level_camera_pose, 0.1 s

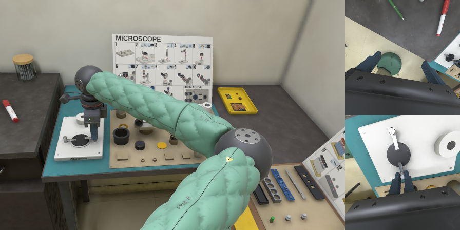R -205 636 725, -1 100 -1, -18 1 98, 11. L -581 425 594, 0 100 0, 90 0 44, 110. Camera 680, 6 59 81, 100 -10 0
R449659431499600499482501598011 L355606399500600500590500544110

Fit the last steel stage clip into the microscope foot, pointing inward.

R449660431499600499482501598007
